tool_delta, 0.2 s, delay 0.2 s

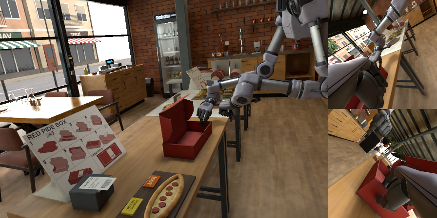R 180 488 1310, -38 89 -26, -36 -40 -84, 6, tips 15 34 124, 21 55 125, 5 56 125, -12 42 56, -28 40 51. L 285 406 1112, -6 97 24, 23 25 -94, 0, tips 21 -44 80, 20 -47 125, 5 -44 75, -11 -40 66, -27 -37 59. Base. Camera 1339, -3 27 96, 99 11 0

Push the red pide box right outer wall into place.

R501500500500499503502t500499500i500501500m500501500r500499500l500499500 L500500500t500500500i500500501m500500500r500500500l500500500 B500500500
